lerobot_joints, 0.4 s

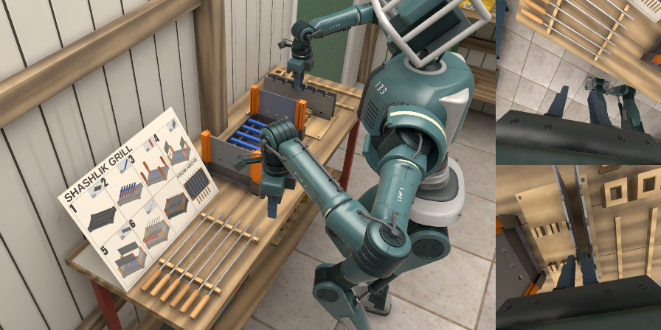R joints 90 74 -96 115 -92 85 -124, 392 -341 112, 0 0 -100, -25 -97 0, 13. L joints 113 88 -96 128 101 -103 42, 312 362 222, 0 0 -100, 2 -100 0, 37. Torso joints 355. Base. Camera 161 1125 1041, 20 -72 -67, -96 -28 0
{"right_j1.pos": 90.0, "right_j2.pos": 74.2, "right_j3.pos": -95.7, "right_j4.pos": 115.2, "right_j5.pos": -92.4, "right_j6.pos": 84.9, "right_j7.pos": -124.4, "right_grip.pos": 12, "left_j1.pos": 113.0, "left_j2.pos": 88.1, "left_j3.pos": -96.1, "left_j4.pos": 127.7, "left_j5.pos": 101.1, "left_j6.pos": -102.8, "left_j7.pos": 41.9, "left_grip.pos": 34, "t1.pos": 354.6, "forward.pos": 0.0, "left.pos": 0.0, "turn_left.pos": 0.0}

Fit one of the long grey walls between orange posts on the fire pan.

{"right_j1.pos": 87.4, "right_j2.pos": 73.9, "right_j3.pos": -97.1, "right_j4.pos": 114.7, "right_j5.pos": -94.7, "right_j6.pos": 81.6, "right_j7.pos": -124.3, "right_grip.pos": 12, "left_j1.pos": 113.1, "left_j2.pos": 88.1, "left_j3.pos": -96.0, "left_j4.pos": 127.7, "left_j5.pos": 101.1, "left_j6.pos": -102.8, "left_j7.pos": 41.9, "left_grip.pos": 34, "t1.pos": 354.7, "forward.pos": 0.0, "left.pos": 0.0, "turn_left.pos": 0.0}
